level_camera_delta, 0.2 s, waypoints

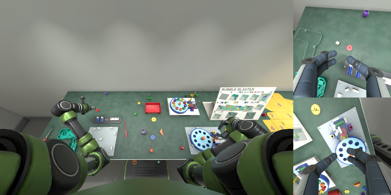R 482 651 192, 0 100 0, -34 0 -94, 24, tips 0 -21 145, 12 20 146, -12 20 146. L -458 681 375, -27 86 44, 96 21 18, 24, tips 0 20 143, 12 -22 145, -12 -22 145. Base. Head 0 54. Camera 1565, 0 81 58, 100 0 0

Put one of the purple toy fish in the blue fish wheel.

R501500500500500500501t500500500i500500500m500500500 L505505540493573572514t500508502i500494502m500494502 B500500500
